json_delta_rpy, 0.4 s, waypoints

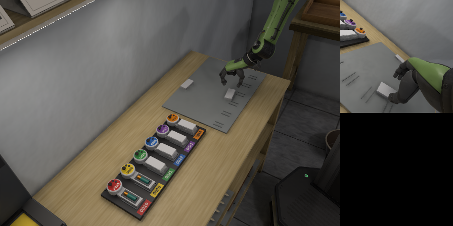R 227 -542 85, 1 -1 -100, 50 -87 1, 47, tips 14 16 124, 24 77 126, 6 78 125, -10 40 66. Base. Camera 1023 165 918, -39 -60 -70, -81 58 -5

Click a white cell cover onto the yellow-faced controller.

{"arm": {"position": {"x": -0.5, "y": -2.4, "z": -60.7}, "rotation": {"roll": 0.4, "pitch": 0.9, "yaw": -0.5}, "thumb": {"thumb_x": -0.1, "thumb_y": -0.6, "thumb_z": 0.0}, "ring": {"ring_x": 0.0, "ring_y": -0.1, "ring_z": 0.0}}}
